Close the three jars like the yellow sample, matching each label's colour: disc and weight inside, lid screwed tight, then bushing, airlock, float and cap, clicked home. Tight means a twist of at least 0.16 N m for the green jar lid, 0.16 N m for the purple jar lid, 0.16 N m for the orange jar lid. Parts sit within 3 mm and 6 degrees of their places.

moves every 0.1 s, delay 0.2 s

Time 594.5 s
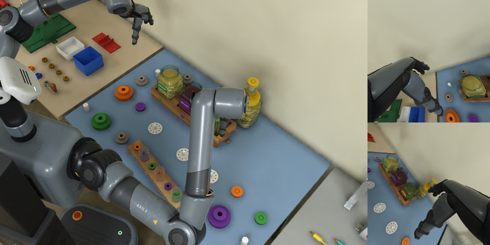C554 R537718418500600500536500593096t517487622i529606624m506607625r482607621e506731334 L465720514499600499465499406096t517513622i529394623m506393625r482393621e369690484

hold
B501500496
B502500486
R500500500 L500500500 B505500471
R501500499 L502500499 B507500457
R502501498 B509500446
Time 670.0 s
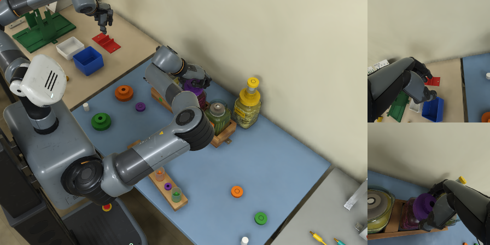C554 R512759484502600500597498524070t514504624i528590625m506590624r487541558e510692388 L426738542500600500485500401033t517478624i526428625m506428625r487460567e335705500

R499501504499555500500t505513500r500501499e466505548
R500502504499555500500e455499547
R500501504499551500500e453503543 L501501501
R499500504500532500500e469505527
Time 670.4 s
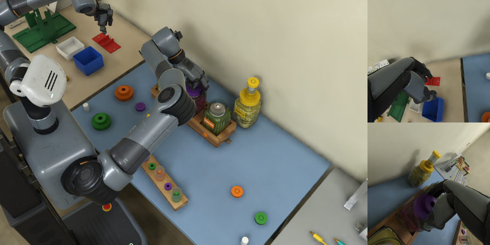C554 R512759485501600498583498444070t515504624i528591625m506591625r486542557e498694408 L426738542500600500486500401033t517478624i526428625m506428625r487460567e335705500

hold
Rt504510500i499491500m500490499
R500500502500500500500
hold
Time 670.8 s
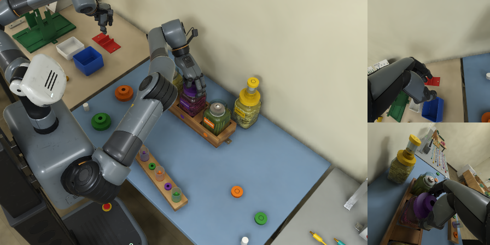C554 R513759485500600498556498417070t517506624i528593625m506592625r486543557e485694420 L426738542500600500486500401033t517478624i526428625m506428625r487460567e335705501

hold
Rt502508501i499494501m500493500 L500500501
Rt501503500i500498500m500498500
R500500503500499500500t500499500i500501500m500501500
Rt500499500i500501500m500501500
R500500502500498500500t500498500i500501500m500501500
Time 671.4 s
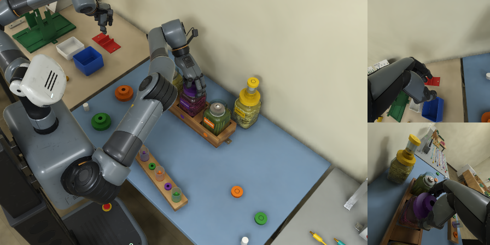C554 R513759485500600498555498417071t517505624i528593625m506593624r486543557e485695420 L426738542500600500486500401033t517478624i526428625m506428625r487460567e335705501

R500500501500495500500t500497500i500502500m500501500
R499499500501476499500t500493500i500504500m500503500r500499502
R499499500501456499500t500492500i500505500m500504500r500499505
R499499498500447500500i500502500r500498506e519469463
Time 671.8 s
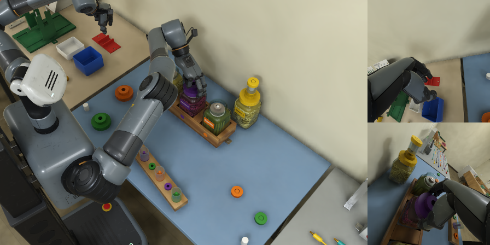C554 R513760485501600498558498419077t517503624i528596624m506597624r486543557e485694420 L426738542500600500486500401033t517478624i526428625m506428625r487460567e335705500

R499500498500445500500i500498500m500501500r500498506
R499500498500445500500m500498500r500499505e522480456
R500500498500446500500
R501500498500446500500m500498500r500500502e525496452
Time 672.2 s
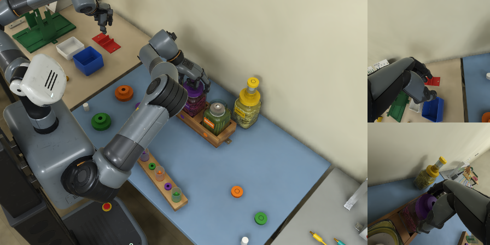C554 R512759485502600499598497479088t517496624i528599624m506600624r487540563e493682405 L426738542500600500486500401033t517478624i526428625m506428625r487460567e335705500

R502501497500446501500
R502500497500445501500e522508455
R503500498501447501500
R503500499501455500500e509505476
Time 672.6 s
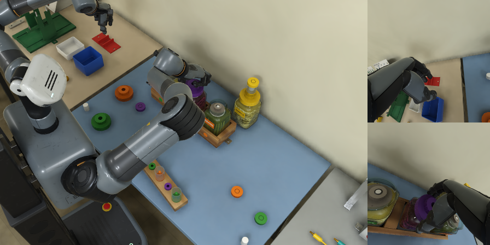C554 R512759485502600500581498558086t517495624i528598624m506598624r487540566e504680385 L426738542500600500486500401033t517478624i526428625m506428625r487460567e335705500

R503500499500463500500
R502500500500466501500
R501501500500466501500e517529493
R502501499500466500500e522545494
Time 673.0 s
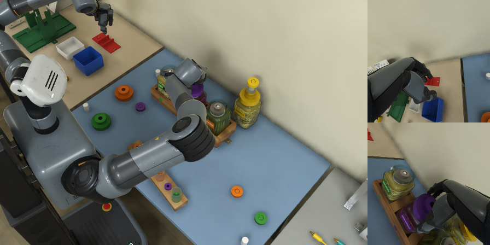C554 R512759484501600502519498598086t517495624i528598624m506598624r487540566e510684373 L426738542500600500486500401033t517478624i526428625m506428625r487460567e335705501

R503501499500465500500e521553500
R502500499500460500500e516555512
R501500500500453501500
R501500501500448501500t500505500i499493500m500495500
